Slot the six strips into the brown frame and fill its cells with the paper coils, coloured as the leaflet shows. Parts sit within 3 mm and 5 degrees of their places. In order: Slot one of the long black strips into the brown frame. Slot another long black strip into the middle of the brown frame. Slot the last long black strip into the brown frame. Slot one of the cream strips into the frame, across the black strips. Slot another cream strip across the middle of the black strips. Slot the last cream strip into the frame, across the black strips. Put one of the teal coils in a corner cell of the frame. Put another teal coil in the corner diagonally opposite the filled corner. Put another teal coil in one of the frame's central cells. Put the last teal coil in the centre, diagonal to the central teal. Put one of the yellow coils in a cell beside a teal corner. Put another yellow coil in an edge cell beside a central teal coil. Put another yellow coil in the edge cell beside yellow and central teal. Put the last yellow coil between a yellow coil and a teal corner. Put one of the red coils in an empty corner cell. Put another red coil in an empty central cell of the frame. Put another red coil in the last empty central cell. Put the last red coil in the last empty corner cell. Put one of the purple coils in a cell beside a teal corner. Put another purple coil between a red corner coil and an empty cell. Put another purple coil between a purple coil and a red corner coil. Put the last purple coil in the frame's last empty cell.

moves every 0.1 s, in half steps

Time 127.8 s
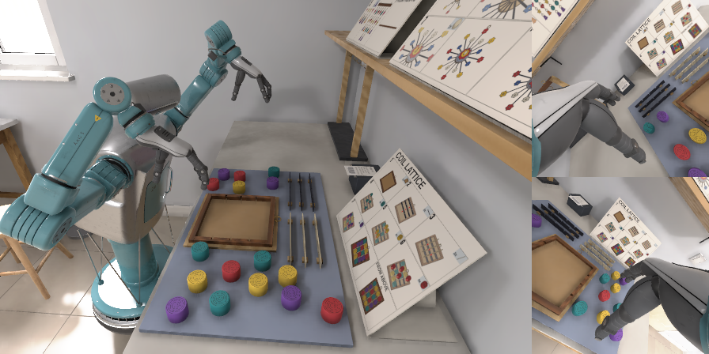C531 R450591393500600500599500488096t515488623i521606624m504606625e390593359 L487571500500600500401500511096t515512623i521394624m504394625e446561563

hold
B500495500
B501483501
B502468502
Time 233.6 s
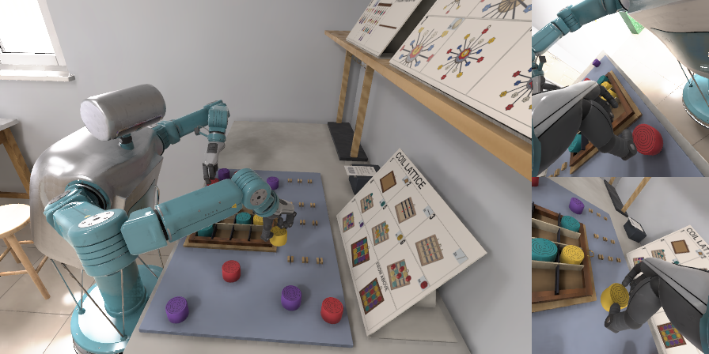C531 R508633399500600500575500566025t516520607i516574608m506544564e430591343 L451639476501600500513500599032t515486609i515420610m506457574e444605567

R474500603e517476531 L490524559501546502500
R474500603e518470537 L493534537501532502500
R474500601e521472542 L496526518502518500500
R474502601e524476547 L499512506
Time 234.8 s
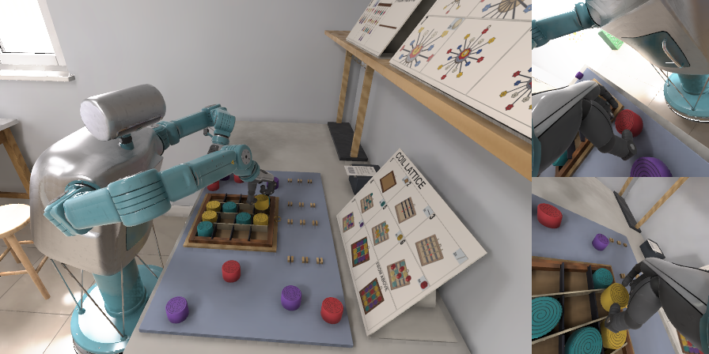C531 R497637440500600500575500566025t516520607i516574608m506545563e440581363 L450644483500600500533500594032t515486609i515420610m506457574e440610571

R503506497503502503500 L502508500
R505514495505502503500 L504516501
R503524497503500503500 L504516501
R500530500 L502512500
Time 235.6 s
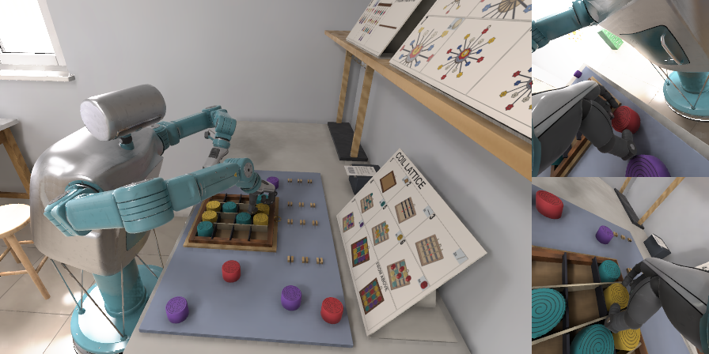C531 R498646440498600502575500566025t516520607i516574608m506545563e441585363 L450647483500600500533500594032t515486609i515420610m506457574e440612572

hold
Rt500505499i500496499 L498500500500502502500t501497498i501503498
R500500500500498500500t500502500i500498500 Lt501492498i501509498
Rt500499500i500501500 Lt500497500i500501500
Rt499498500 Lt500496499i500504499m500500499
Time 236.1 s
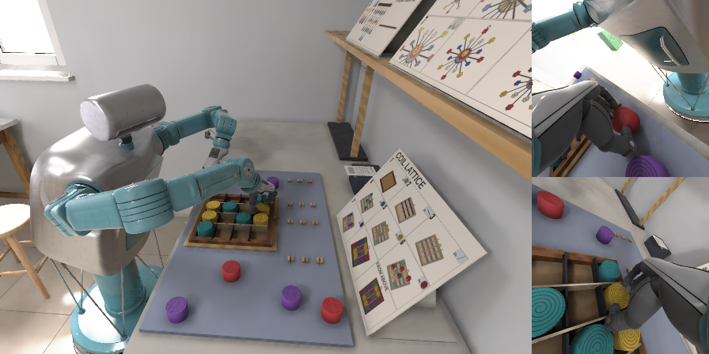C531 R498646440498600502575500566025t516519607i516575608m506545563e441586363 L450647483499600500534500594025t516481607i516425608m506457574e440612572

Ri500503500 Lm500500497
R499496498t500497501i500503500 Lt501497498i501504498
R495474485t500496502i499504502m500499504 Lt501496499i501504499m500500497
R490454465m500498507 L500496500500502500500i501504499m500500497
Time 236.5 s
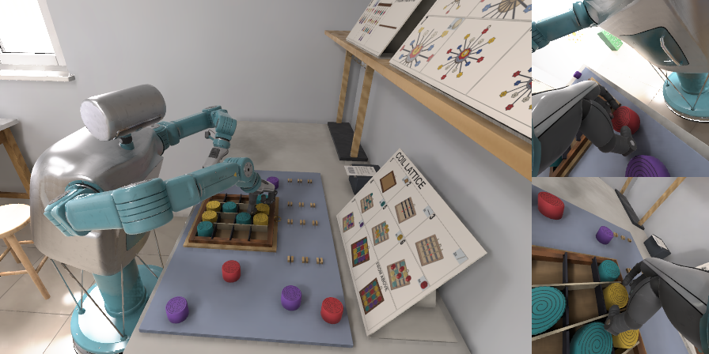C531 R497644439498600502575500566030t516516608i516578609m506545564e440585361 L450647483499600500534500594025t517481606i516425608m506457571e440612572

R478460435m500498507 L501468494500508500500t500495499i501505499m500500497
R470480411498500500500m500500506e447496428 L504440482500514500500t500494499m500500497
R468494398m500501504 L513434452500528500500i501506498m500500497
R468498398 L522444425500542500500e578466403
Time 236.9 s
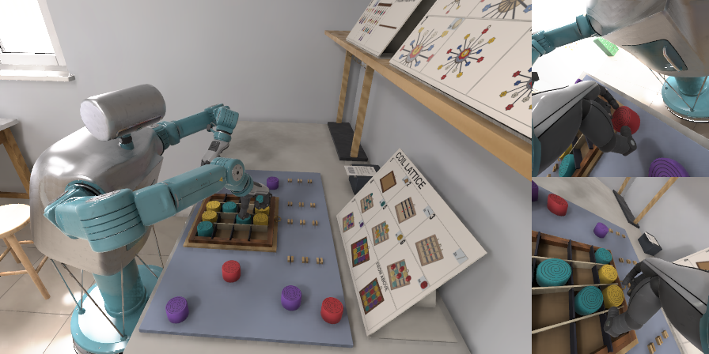C531 R492638422499600501575500566032t516514609i515580610m506544573e430585347 L451637479499600500544500590024t517480607i517425608m506457567e447608565

R468502398500502500500m500500502 L526470405500550500500i500506498m500500497
R466500398498502500500 L525494403500548500500
R466500398e428526440 L521514421500538500500
R466500398 L515522444500526498500m500499499
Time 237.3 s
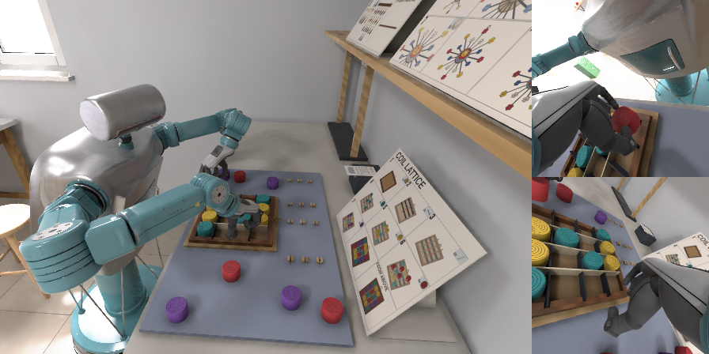C531 R485638400500600501575499566032t516514609i515580610m506544574e416591333 L457634460499600500571501570024t517480607i516425608m506457564e461606541

R466502398498500500500 L509518471500514498500
R469508404 L502506490
R476524427
R486536456
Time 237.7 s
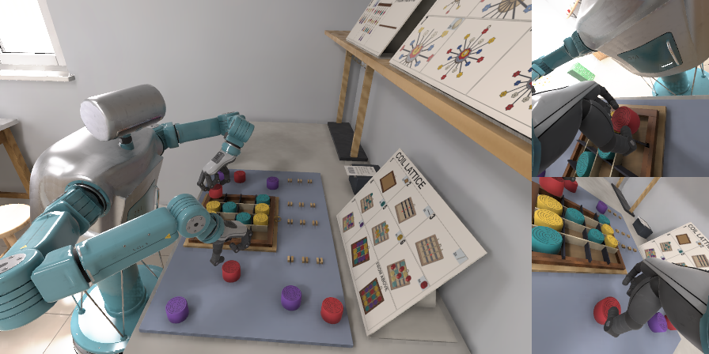C531 R479640381501600501575499566032t516514609i515580610m506544574e402599324 L458637456499600501575500566025t517480607i516425608m506456563e463607536

R494528480
hold
R500500500
hold
L500502500
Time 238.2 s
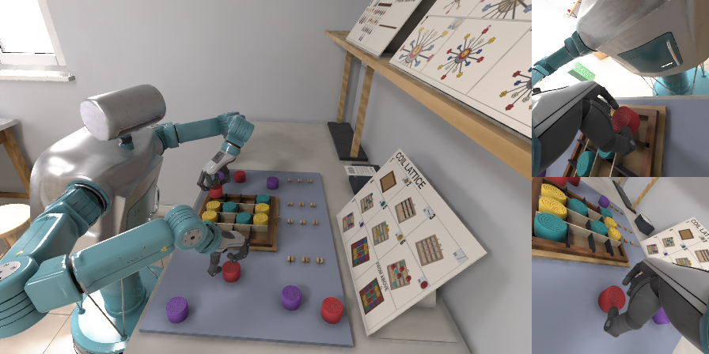C531 R478644378500600500575500566032t516514609i515580610m506544574e400601323 L458637456500600500575500566025t517480607i516425608m506456563e463607536

R502502500 L502508500
R504506499 L504518501
R504510499498500501500 L504526501
R502512500 L502532500e499512504
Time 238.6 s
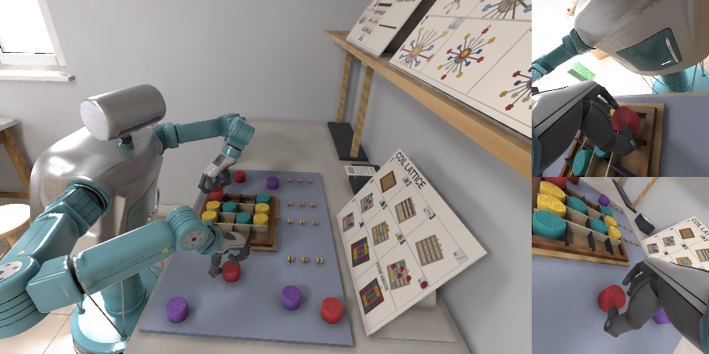C531 R479645378500600500575500566032t516514609i515580610m506544574e401601323 L458640457500600501575500566025t517480607i516425608m506456563e463609536

R500512500 L500532500e499510504
R500510500 L500530500e499512504
R500508500 L500520500
hold
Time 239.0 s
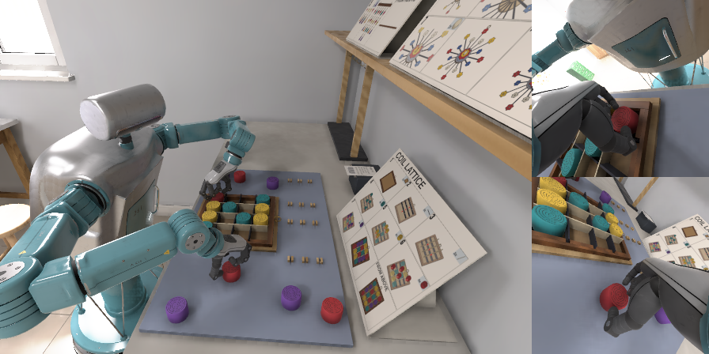C531 R479647378500600499575501566032t516514609i515580610m506544574e401601323 L458646457499600501575500566025t517480607i516425608m506456563e463611537

hold
hold
R500500500502502499500t501502498i501498498 L500500500500502500500t500495499i501504499m500499500
R500500500502504499500t501508497i501492498 Lt500498500i500502500m500499500
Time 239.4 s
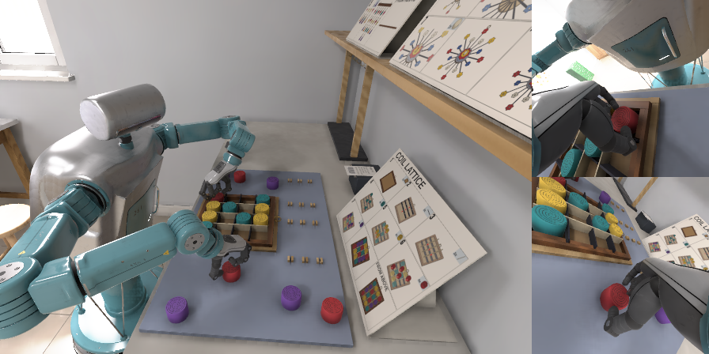C531 R479647378500600500576500565030t516516608i516578609m506544574e401602323 L458646457500600501576500565025t517480607i516425608m506455563e463611537

Rt500503500i500499500 L500500498500502500500t500501500i500499500m500501500
Rt500504498i501496498m500500498 Lm500501500
Rt500503499i501496498m500500497 Lt499502501i500498500
Rt500504498m500500497 L501496504t500503501i500497500
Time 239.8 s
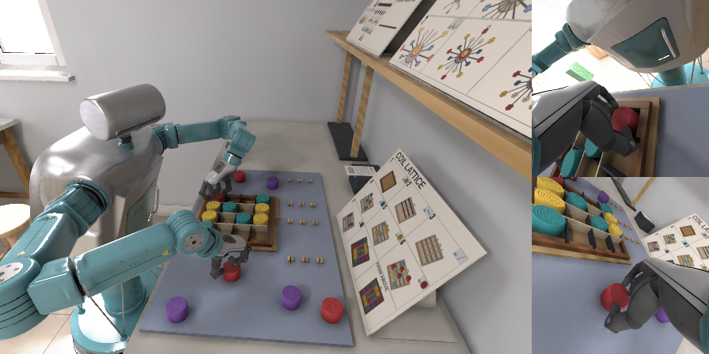C531 R479647378500600500577500564025t516519607i517575607m506544572e401602323 L458646456500600501576500565027t516482607i516424608m506456563e463611536

Rm500500497 L506474518t499504503i499496502
R500494500t500504499i500496499m500500497 L514454536t499503501m500500504
R499466506t500505499i500495499m500500497 L528460566t499502501m500500506
R496438518t501506499m500500497 L538480593m500501507e475496564
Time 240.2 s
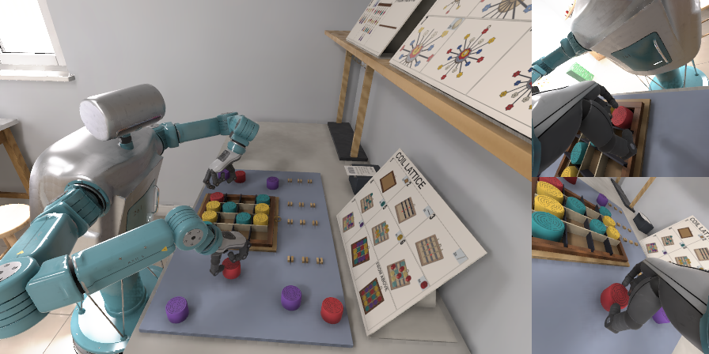C531 R478643378500600500577500564025t516519606i516575608m506544568e401601323 L463639467500600500576500565032t515485609i515420610m506456568e461609542

R491432547e515462514 L541496604t500501500m500500506e467500572
R487444575i501494499m500500497e526454520 L541500604m500500505
R484466595500498500500e535452527 L541502604500500500500
R482488605i501494498m500500497 L540508600
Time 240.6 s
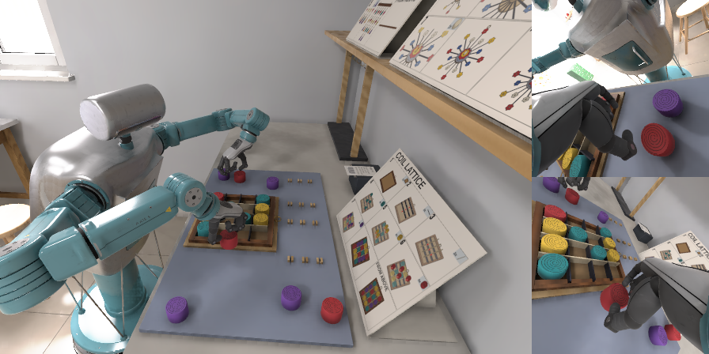C531 R476633395500600500576500565024t517520607i516575608m506544565e406592327 L471639489500600499576501565032t516486609i515420610m506457574e454610556

R483500607 L531526577
R483500607 L520538548
R481502607m500501499e552456551 L509528523
R482504605e550452559
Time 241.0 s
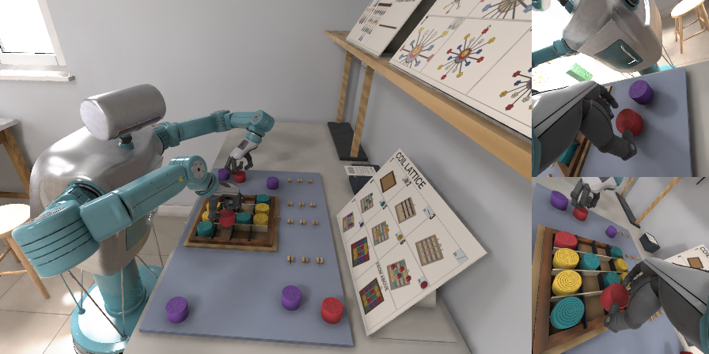C531 R472633418500600500576500565025t517520607i516574608m506544563e417584336 L475644498499600500576501565032t516486609i515420610m506457574e450613561

R484514585e545468554
R490522559502498500500e534484539
R495518532
hold
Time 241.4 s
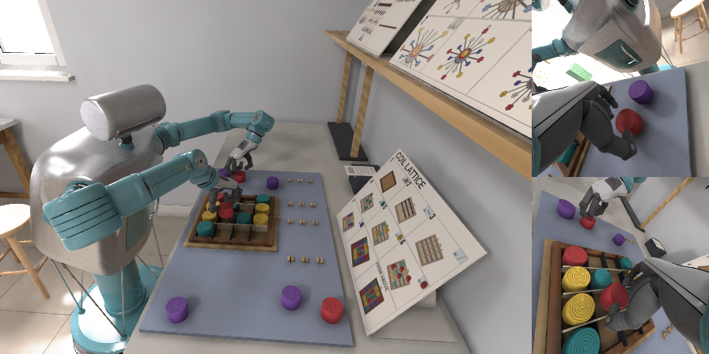C531 R470636429500600500576500565025t517520607i516574608m506545563e424579345 L475644498500600500576500565032t516486609i515420610m506457574e450613561

hold
hold
hold
hold
R500510498 L500508500
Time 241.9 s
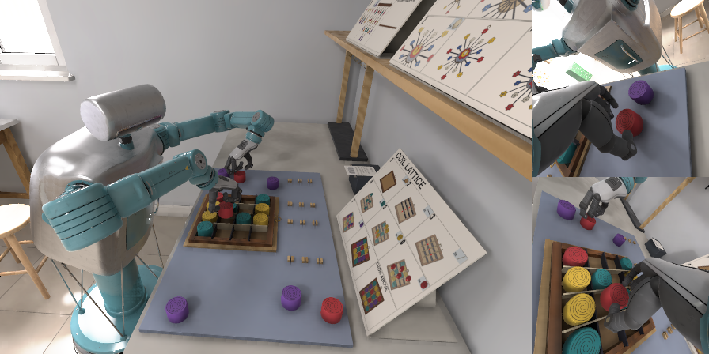C531 R470636428500600501576499565025t517520607i516574608m506545563e424579345 L475644498500600500576500565032t516486609i515420610m506457574e450613561

R503520497 L502516500
R503528497 L502516500
R500532498 L500512500
R498534500 L500506500
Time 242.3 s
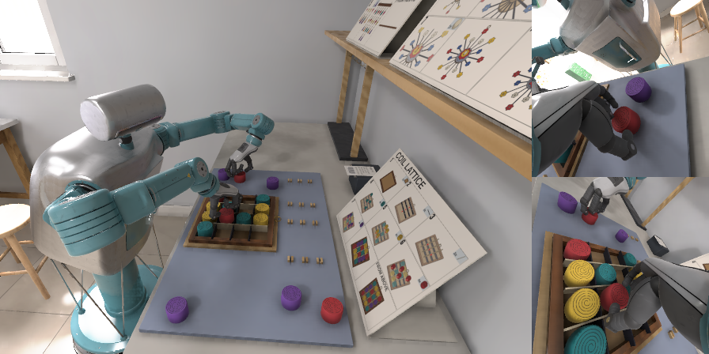C531 R470643428500600501576500565025t517520607i516574608m506545563e425581344 L475647498500600500576500565032t516486609i515420610m506457574e450615561

R500530500
R500518500
hold
hold
